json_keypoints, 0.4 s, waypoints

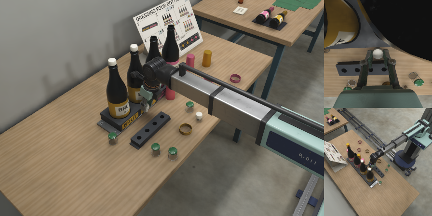R 860 -61 68, 24 0 -97, 0 -100 0, 28. Camera 263 581 911, 44 -56 -70, -78 -62 0
{"arm": {"points": [831.5, -60.7, 184.4, 860.4, -37.0, 67.9, 860.3, -84.9, 67.9]}}

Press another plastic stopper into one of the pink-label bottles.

{"arm": {"points": [831.8, -62.9, 342.0, 860.8, -44.1, 225.5, 860.7, -82.2, 225.6]}}
